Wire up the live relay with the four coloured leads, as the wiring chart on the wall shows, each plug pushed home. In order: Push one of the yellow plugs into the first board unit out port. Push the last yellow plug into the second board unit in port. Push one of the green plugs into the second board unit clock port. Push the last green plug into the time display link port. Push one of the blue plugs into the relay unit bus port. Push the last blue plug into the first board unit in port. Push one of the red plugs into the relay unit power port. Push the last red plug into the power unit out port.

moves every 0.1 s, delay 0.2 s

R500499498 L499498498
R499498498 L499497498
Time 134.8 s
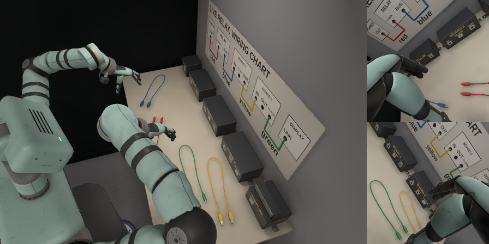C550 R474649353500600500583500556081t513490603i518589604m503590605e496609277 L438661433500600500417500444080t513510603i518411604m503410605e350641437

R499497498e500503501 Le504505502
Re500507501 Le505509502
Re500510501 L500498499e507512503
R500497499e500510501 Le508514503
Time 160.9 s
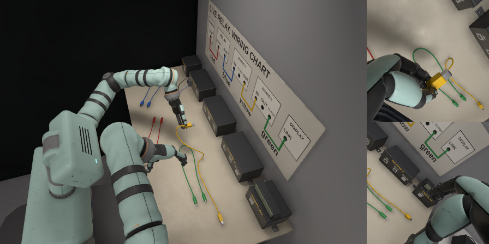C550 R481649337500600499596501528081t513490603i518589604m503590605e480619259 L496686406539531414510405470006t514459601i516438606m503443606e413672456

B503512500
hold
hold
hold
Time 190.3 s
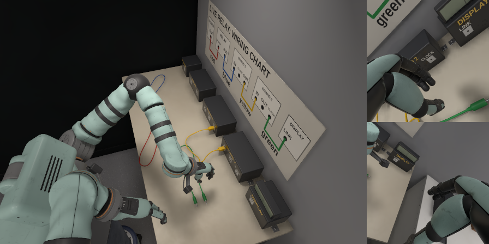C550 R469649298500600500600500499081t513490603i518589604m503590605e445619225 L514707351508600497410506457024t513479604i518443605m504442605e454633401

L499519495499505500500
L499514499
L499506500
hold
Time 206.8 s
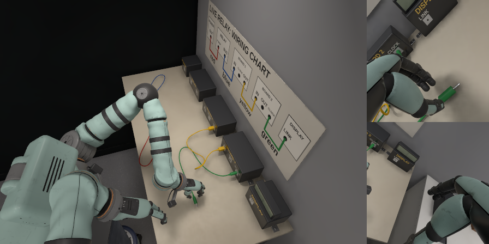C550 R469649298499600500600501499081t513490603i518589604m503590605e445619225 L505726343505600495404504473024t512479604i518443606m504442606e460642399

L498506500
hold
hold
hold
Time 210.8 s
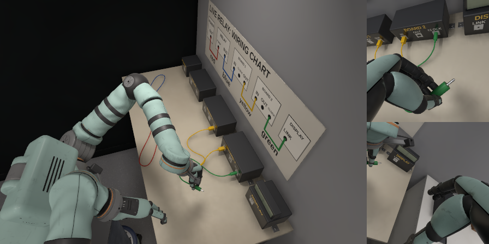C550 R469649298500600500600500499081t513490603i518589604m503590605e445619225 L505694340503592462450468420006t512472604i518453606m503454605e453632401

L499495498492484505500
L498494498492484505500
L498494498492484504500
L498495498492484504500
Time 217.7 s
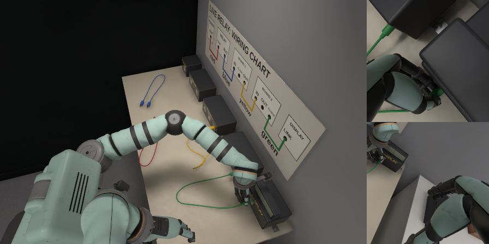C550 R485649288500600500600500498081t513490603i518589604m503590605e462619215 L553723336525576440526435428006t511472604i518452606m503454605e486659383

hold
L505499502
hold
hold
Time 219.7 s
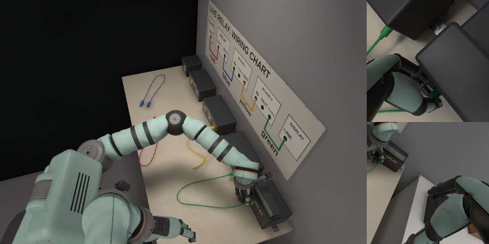C550 R486649288500600500600500498081t513490603i518589604m503590605e462619215 L554724336526576441526435429014t511476604i518448606m503449606e486659383

Lt501499500
hold
hold
hold
L498497501
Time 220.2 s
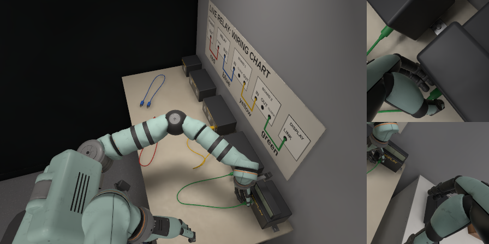C550 R486649288500600500600500498081t513490603i518589604m503590605e462619215 L554724336526576441526435429024t513479605i518443605m503442606e486659383

L494490505
L488481508
L480470505
L474462501
L471458503
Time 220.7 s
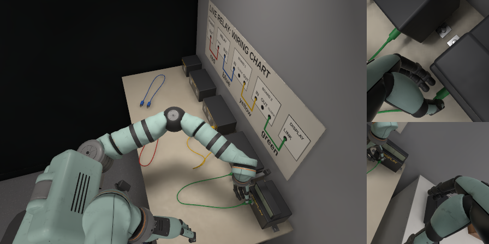C550 R486649288499600500600501498081t513490603i518589604m503590605e462619215 L551720338526576441526435429024t513479605i518442605m503442606e484656387

L470458509
L471459516e477478519
L471460522e474479520
L471461524
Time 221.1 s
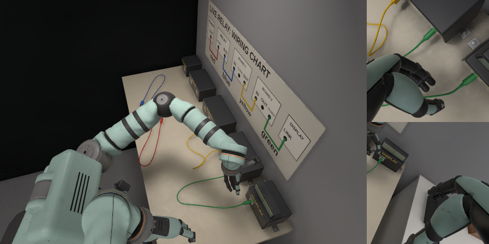C550 R486649288499600500600501498081t513490603i518589604m503590605e462619215 L540703341527576441526435429024t513479605i518442605m503442606e476646395

L471461524
L471462524
L472462524
L473463524
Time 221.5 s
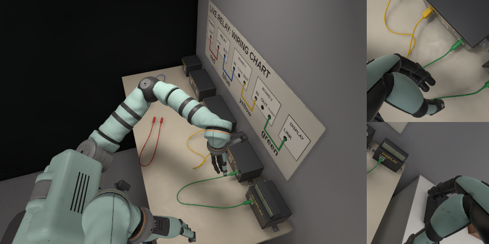C550 R486649288499600500600501498081t513490603i518589604m503590605e462619215 L527686351527576440526435429024t513479605i518442605m503442606e463638405

L474465522
L479472516
L486481510
L493489505
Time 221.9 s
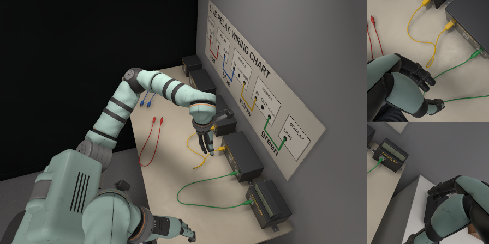C550 R486649288499600500600501498081t513490603i518589604m503590605e462619215 L516670362527576440526435429024t513479605i518442605m503442606e451635413

hold
hold
hold
hold
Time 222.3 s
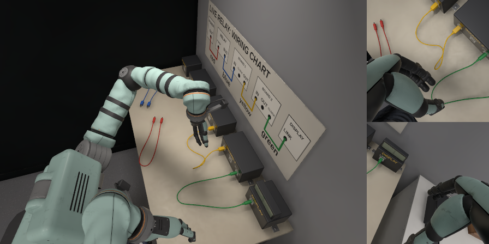C550 R486649288499600500600501498081t513490603i518589604m503590605e462619215 L512665365526576440526435429024t513479605i518442605m503442606e447635414

B501503505
B501508514
B501513524
L498500504499500500500 B501519533
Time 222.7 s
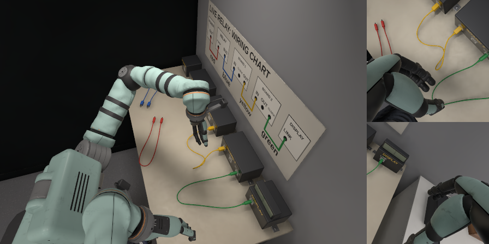C550 R486649289500600500600500499081t513490603i518589604m503590605e462619216 L511665367527576441527435429024t513479605i518442605m503442606e447634415

B502524543
B502529551
B502533558
B502537564
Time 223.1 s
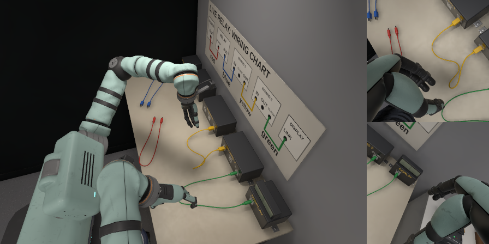C550 R487649310500600500599500511081t513490603i518589604m503590605e471619232 L504665390533576444535435433024t513479605i518442605m503442606e436635429

B502540570
B501542575
B501543577
B502544578
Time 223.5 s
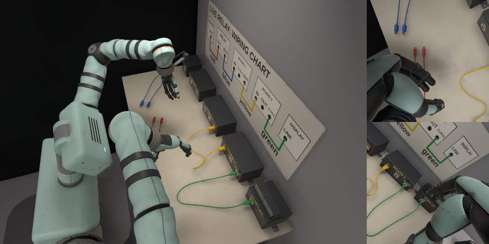C550 R484649348499600500595501531081t513490603i518589604m503590605e483619266 L483666429544576452548435441024t513479605i518442605m503442606e410635452

B502545579
B501544578
B501543575
B502541571
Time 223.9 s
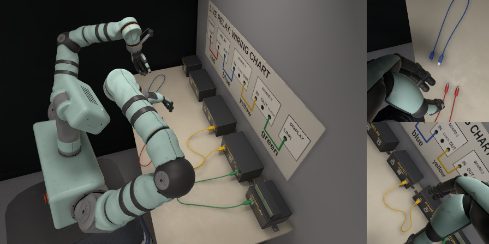C550 R469649390500600499585501553081t513490603i518589604m503590605e488619310 L449666469554576464561435455024t513479605i518442605m503442606e372635473

B502537566
B501534561
B501531554
B502526546
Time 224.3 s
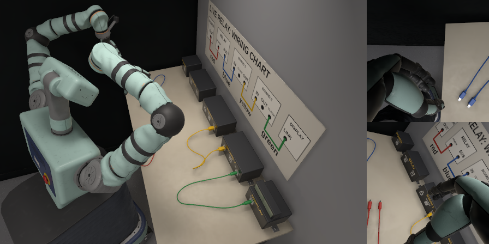C550 R448649423500600499572501570081t513490603i518589604m503590605e484619350 L411666496561576476569435469024t513479605i518442605m503442606e335635484

B502521537
B501516528
B501510518
B501504508
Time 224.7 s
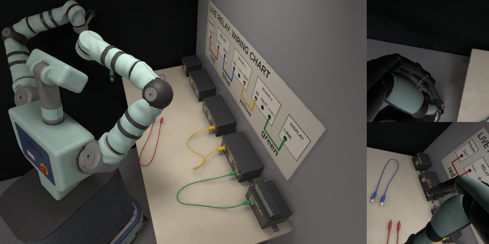C550 R431649441500600499562501579081t513490603i518589604m503590605e476619375 L385666509563576484572435478024t513479605i518442605m503442606e309635487

hold
L502498498
hold
hold
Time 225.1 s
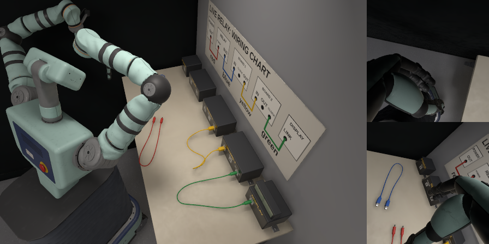C550 R429649444500600500560501580081t513490603i518589604m503590605e474619381 L381665510564576486573435480024t513479605i518442605m503442606e303634487

hold
R500499499500501501500
R501501500500504503500
R501503503500508507500e501503504
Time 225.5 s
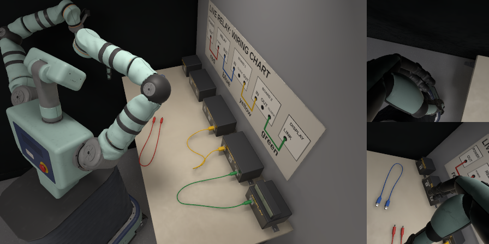C550 R428649444500600499560501580081t513490603i518589604m503590605e474619381 L381666510564576486573435480024t513479605i518442605m503442606e303635487

R500506506499513511500
R499509509499518515500e501505508
R500511512499523518500e501505508
R501512514498529521500e501507511
